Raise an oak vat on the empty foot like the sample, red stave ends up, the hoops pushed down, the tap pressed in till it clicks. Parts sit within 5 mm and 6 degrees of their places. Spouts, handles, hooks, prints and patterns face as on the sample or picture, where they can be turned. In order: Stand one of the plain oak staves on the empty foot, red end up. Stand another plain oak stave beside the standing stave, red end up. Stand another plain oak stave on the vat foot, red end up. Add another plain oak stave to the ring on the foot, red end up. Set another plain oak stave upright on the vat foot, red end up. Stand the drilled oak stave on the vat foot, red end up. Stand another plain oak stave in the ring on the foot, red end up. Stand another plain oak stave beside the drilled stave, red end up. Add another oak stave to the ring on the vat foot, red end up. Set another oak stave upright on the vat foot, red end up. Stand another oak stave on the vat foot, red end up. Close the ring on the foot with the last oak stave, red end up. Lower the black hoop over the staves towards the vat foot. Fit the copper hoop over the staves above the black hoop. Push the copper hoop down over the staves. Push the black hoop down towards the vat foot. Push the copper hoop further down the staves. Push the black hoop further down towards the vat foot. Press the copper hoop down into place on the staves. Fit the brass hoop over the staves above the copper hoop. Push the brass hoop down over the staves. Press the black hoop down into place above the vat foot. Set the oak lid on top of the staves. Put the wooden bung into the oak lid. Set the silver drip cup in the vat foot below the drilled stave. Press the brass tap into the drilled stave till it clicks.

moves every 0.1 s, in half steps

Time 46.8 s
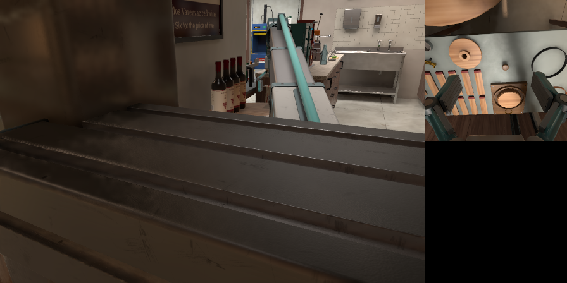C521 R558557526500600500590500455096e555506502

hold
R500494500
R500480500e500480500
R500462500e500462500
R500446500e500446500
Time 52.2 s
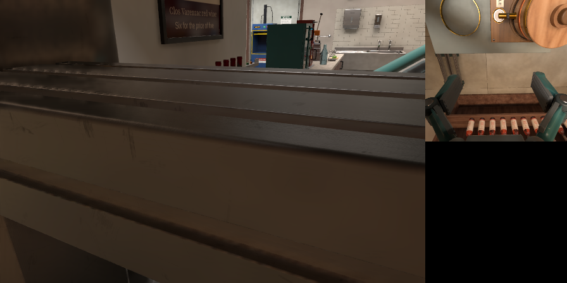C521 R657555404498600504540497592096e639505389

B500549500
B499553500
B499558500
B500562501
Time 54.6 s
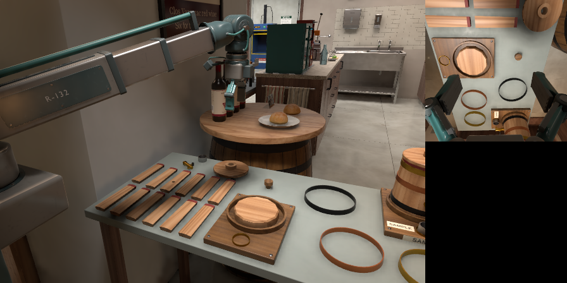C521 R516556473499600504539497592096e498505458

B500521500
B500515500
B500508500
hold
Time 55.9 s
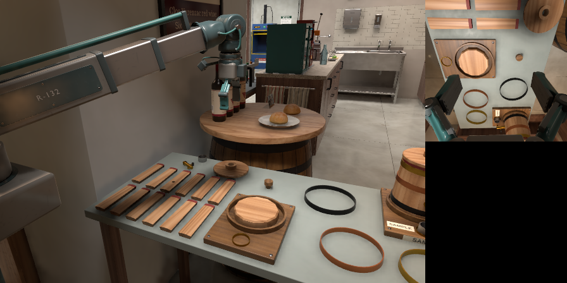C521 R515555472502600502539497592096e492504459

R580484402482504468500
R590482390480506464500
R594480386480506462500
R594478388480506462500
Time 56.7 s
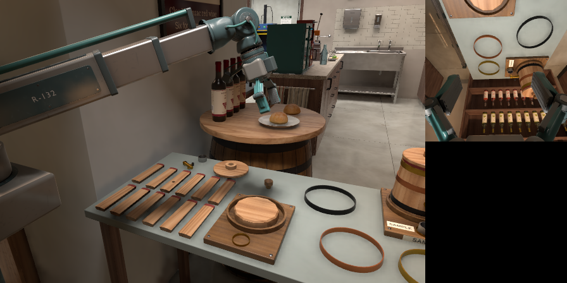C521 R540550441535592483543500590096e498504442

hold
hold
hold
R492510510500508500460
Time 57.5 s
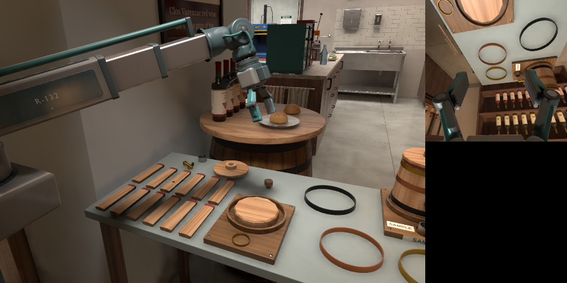C521 R535558449531593479559499581073e496509448

R428598594510558508500
R424602596508562508500
R424602598506564508500
R424602598504564508500
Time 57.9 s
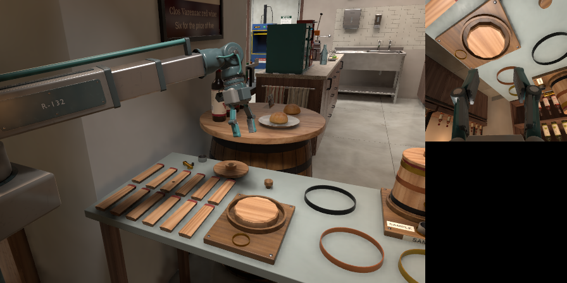C521 R522575465519595475583499555051e491522464

R426602598502564508500
R426602598500564506500
R424600598498564506500
R424600598496564504500
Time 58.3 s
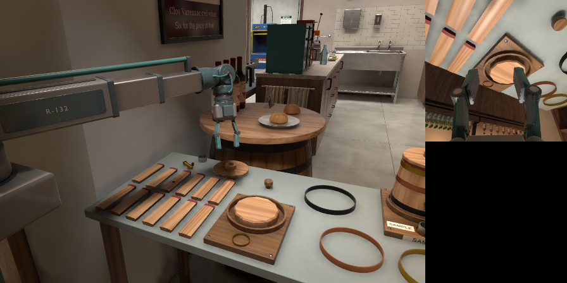C521 R510592481505595470598502522051e488536481

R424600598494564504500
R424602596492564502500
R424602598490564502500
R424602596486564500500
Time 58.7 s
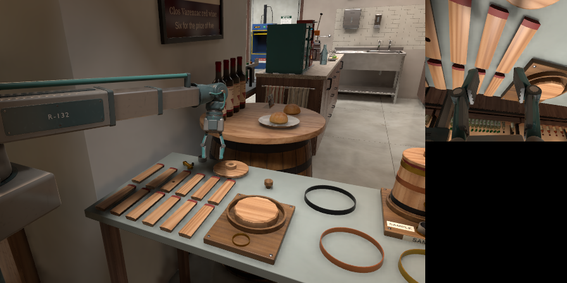C521 R497609497492593465599503485051e484552497

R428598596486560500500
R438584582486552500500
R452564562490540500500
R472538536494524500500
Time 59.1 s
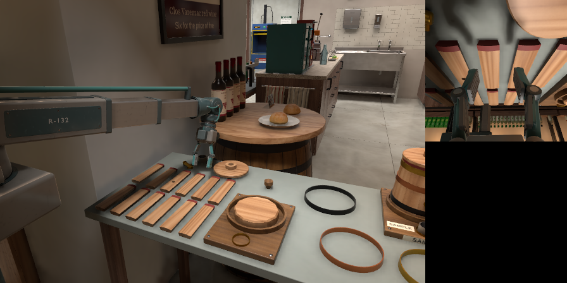C521 R487623510482591462590500457051e481566513

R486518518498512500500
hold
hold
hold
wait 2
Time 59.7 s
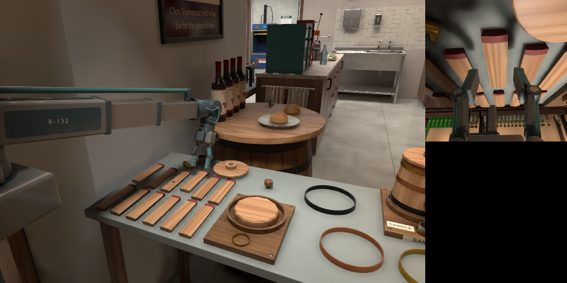C521 R486624512481590462589500454051e480568515

R506504510500498500493
R512512522
R518528534
R520540538500498500500
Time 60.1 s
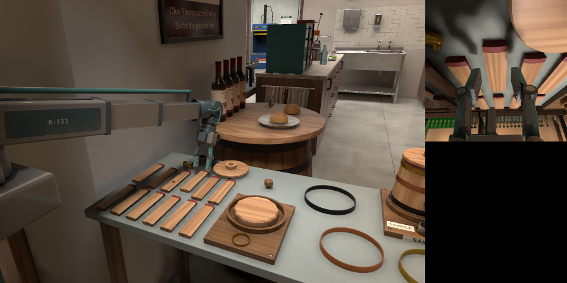C521 R488627515481590462589500455044e482570518

R516544530
R508538516
R502524506
R500512500
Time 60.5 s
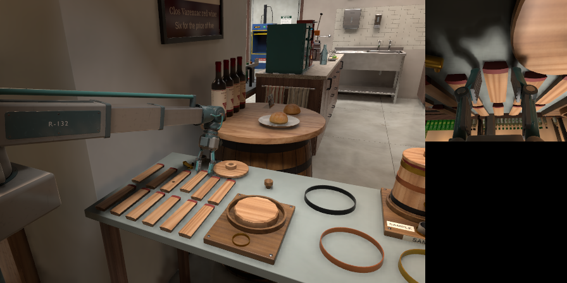C521 R489632518481590462590500456044e484576521

hold
hold
R500500500500500500491
hold
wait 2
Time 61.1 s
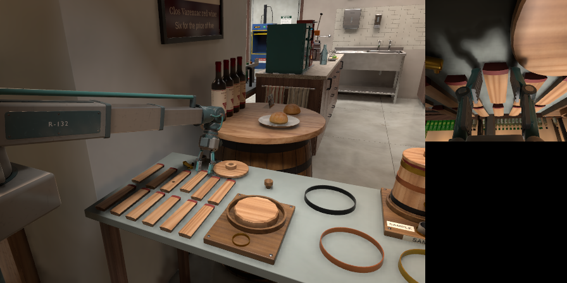C521 R489633518481590462590500456037e484576521

hold
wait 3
R500492500
R498480498
R496458492
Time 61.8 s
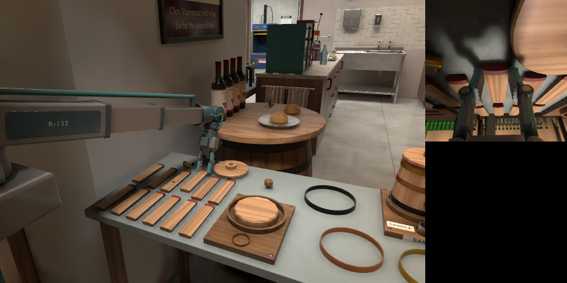C521 R489632518481590462590500456036e484575521

R492436484
R488420476
R484414468
R480416460
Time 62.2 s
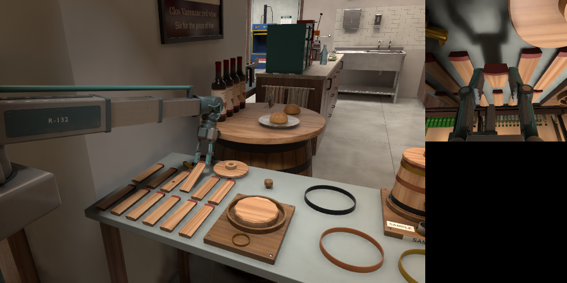C521 R487620515481591462590500456036e482565518

R478422452
R476430450
R476442450
R478456456
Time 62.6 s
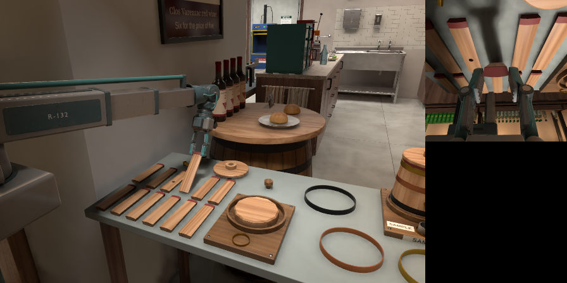C521 R484608507481591462590500456036e478554510

R482470464
R488480478
R492490488
hold
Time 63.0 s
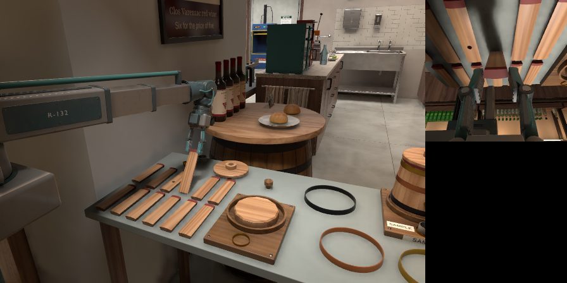C521 R481603502481591462590500456036e475550505

hold
R500500500500500500490
R500500500500500500490
R500500500500500500490
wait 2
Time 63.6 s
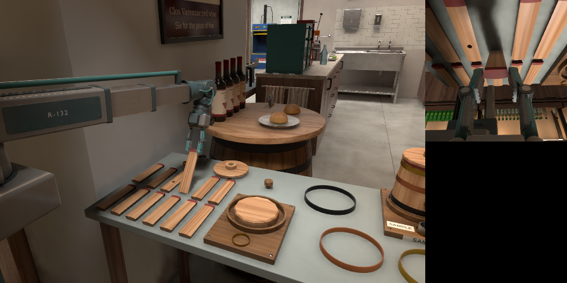C521 R481603502481590462590500456036e475550505

hold
hold
hold
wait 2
R504484494504498500500
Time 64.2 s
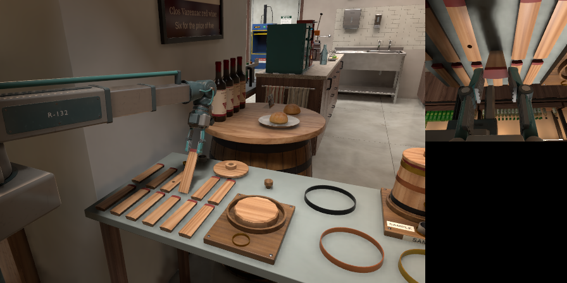C521 R481603502481590462590500456035e475550505

R508466488508496502500
R518440472516490504500
R532424454522482506500
R558422430530470512500
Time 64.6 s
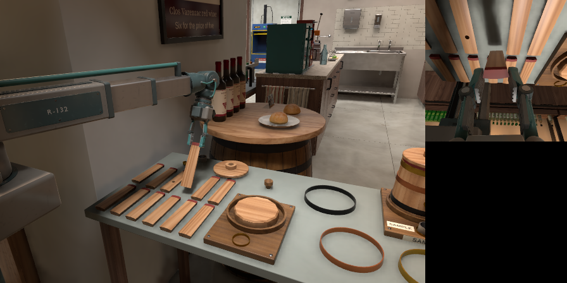C521 R485594497481593469592506462035e477542499

R580432410536456516500
R600448396540446518500
R610462390542440518500
R614474386542436516500
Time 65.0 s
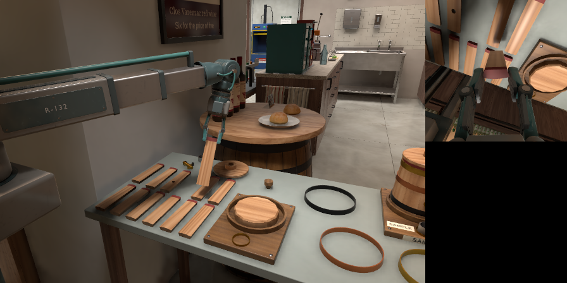C521 R501585480478596486598522495035e491532477

R616482382542434514500
R616490382540432510500
R616492382540430508500
R616494382540428504500
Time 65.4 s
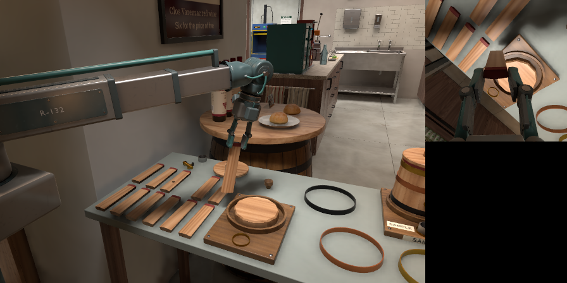C521 R521583461474597499589524538035e510530454

R618494382540428502500
R618496382538428500500
R616498382538428498500
R612502388534432496500
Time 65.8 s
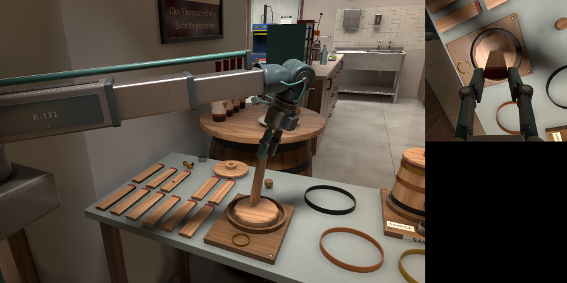C521 R540582441472595510566511575035e530530432

R606504398530438494500
R588506422520454494500
R566506448510470496500
R538504472
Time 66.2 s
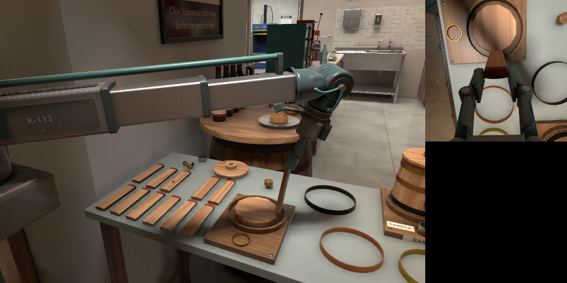C521 R555583428471595514545501589035e546531417

hold
R504500496500498500500
hold
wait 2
R498504502
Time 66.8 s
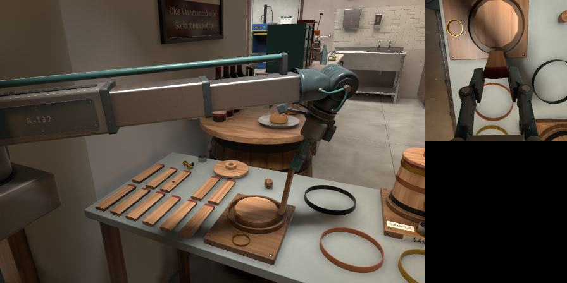C521 R556583427471595513543501590035e548531416

R496510502
R494520504
R492526504500500498500
R492528504500500496500
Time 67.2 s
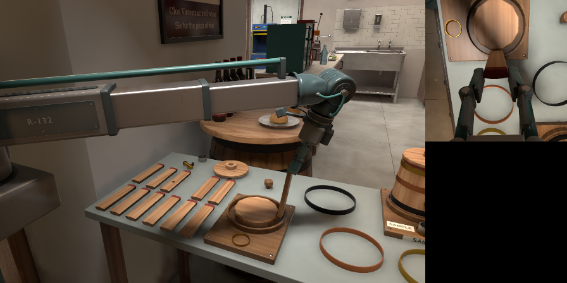C521 R555587428471595513543500590035e547533416

R490526504498500494500
R486522506496500490500
R480516508494500486500
R476512510492500484500
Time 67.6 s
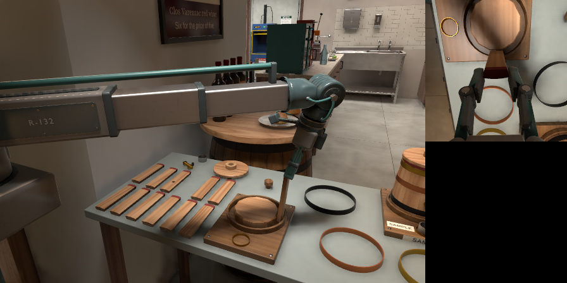C521 R552590429477597511543500590035e542536418

R476510512492500484500
R482510510492500486500
R486508508494500490500
R492504504
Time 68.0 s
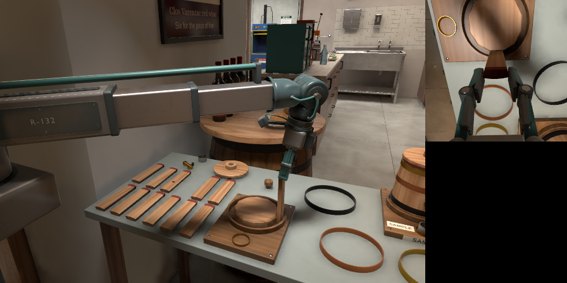C521 R549592431484599507543500590035e534536421

hold
R500500500500500498500
R500500500
hold
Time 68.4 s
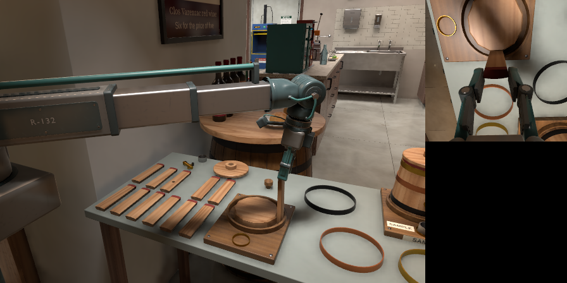C521 R549592431485599507543500590035e533536422

hold
R500500500500500500513
hold
hold
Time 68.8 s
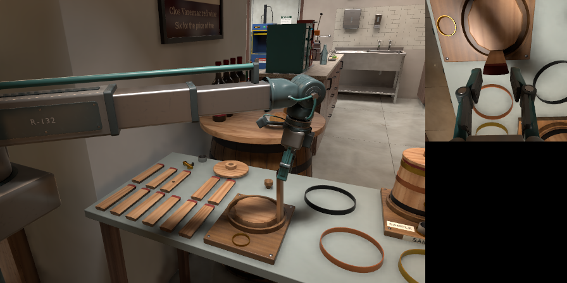C521 R549592431486599507543500590047e533536422

hold
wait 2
R500492500
R500478500
R484464508498508500500
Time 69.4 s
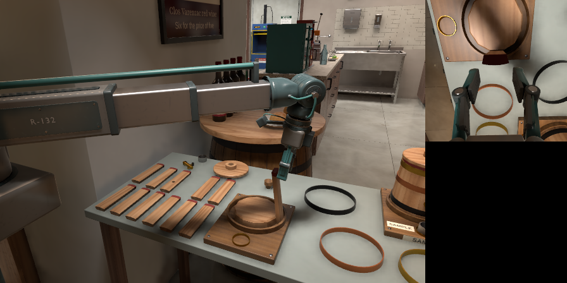C521 R549591431485599507543500590048e533535422

R456456522492520502500
R418456540484536502500
R386464556476548504500
R366474564472558502500
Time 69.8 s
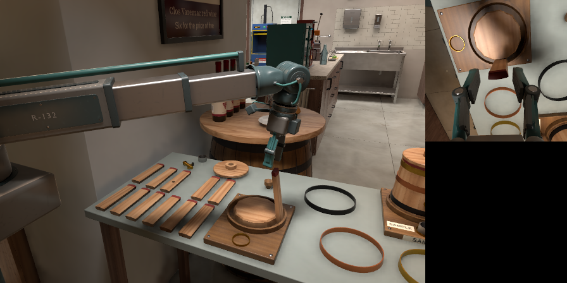C521 R538584436485599502558507581048e522529428

R356480568470562502500
R358488568470564498500
R362504566470564498500
R370530562470564496500
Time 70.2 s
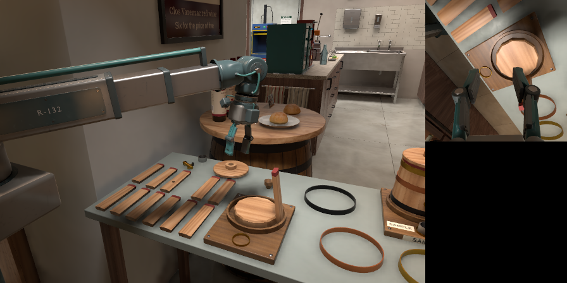C521 R514581447485598490583518554048e500528443

R378556558470564494500
R384580554470564492500
R390596554470564490500
R392608552470564488500
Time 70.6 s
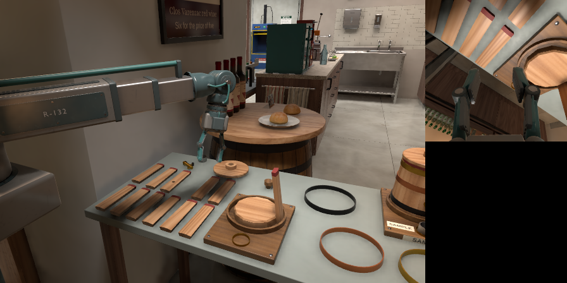C521 R494593457483596479597520517048e482539456

R394612552470564486500
R396612550470562484500
R396612550470562482500
R404602544472556482500
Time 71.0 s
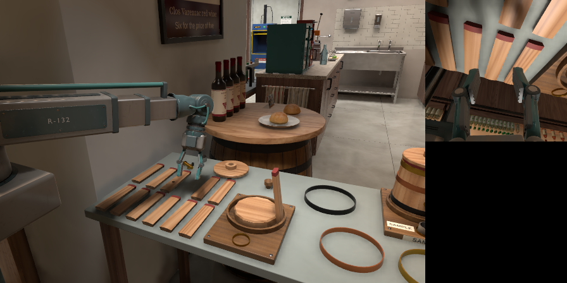C521 R477612465482593468597511478048e467556468

R420584538478546484500
R446558526484532490500
R472530514492518494500
R490512506
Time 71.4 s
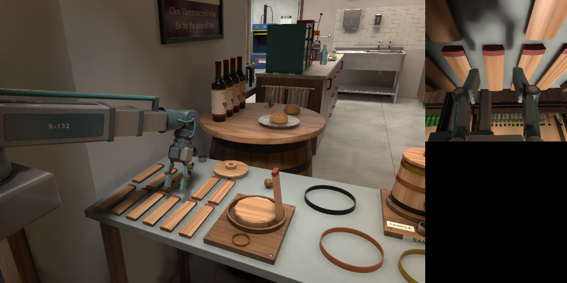C521 R466624470482591462590500457048e459567475

hold
hold
hold
R500506500
R500516500
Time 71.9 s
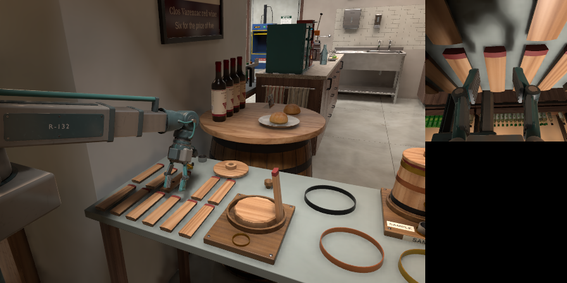C521 R465624470482591462590500456048e458567475

R500532500
R500544500
R498544500
R498536500
